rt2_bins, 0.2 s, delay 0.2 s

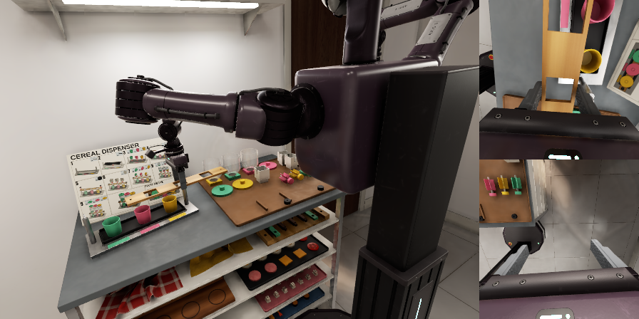R 361 -468 1210, 0 0 -100, 7 -100 0, 110. L 500 371 956, 0 0 -100, 99 12 0, 57. Base. Camera -351 521 1355, 84 -40 -36, -46 -88 -8

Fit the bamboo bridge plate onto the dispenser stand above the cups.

0 128 128 128 128 128 128 0 139 164 133 127 128 131 145 128 128 128
